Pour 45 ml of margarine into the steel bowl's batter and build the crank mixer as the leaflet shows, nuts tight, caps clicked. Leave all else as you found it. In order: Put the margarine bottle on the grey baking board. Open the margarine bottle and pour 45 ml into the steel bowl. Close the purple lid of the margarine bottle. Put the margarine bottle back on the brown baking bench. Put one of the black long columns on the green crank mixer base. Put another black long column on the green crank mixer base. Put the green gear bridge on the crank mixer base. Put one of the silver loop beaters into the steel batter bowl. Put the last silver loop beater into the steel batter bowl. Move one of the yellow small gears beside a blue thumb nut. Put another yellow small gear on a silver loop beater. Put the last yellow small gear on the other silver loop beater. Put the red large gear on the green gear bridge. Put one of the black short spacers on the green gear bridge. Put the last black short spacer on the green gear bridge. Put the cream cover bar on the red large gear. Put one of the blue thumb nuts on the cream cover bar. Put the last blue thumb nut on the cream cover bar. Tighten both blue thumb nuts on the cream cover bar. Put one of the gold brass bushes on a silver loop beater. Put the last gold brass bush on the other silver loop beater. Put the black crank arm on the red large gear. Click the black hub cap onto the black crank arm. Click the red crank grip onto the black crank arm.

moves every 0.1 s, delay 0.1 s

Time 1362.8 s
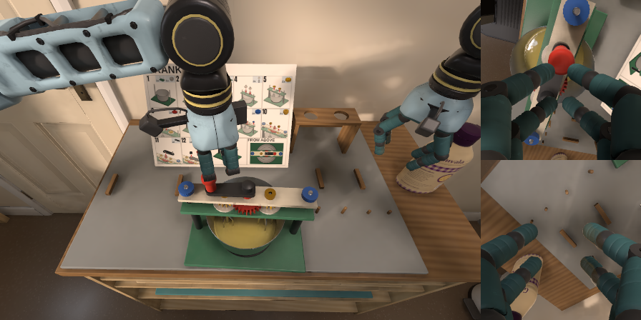C550 R573580321500600501424499565040t519472631i519528632m481528631r481472631e619547263 L489578310501600500475500597009t518512630i519486631m481491631r481507631e414534296 E500550

Lt500496500m500504500
Lt500496500m500505500
Lt500496501
Lt500496501
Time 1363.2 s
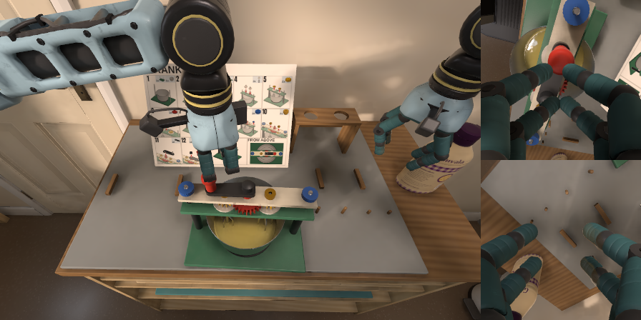C550 R573580321500600501424499565040t519472631i519528632m481528631r481472631e619547263 L489578310501600500475500597006t518507631i519485631m481493632r481507632e414534296 E500550

Lt500499500m500503499
Lt500495497i500510497m500512495r500488495
Lt500488493i500521491m500522488r500478488
Lt500482489i500529484m500531479r500469479
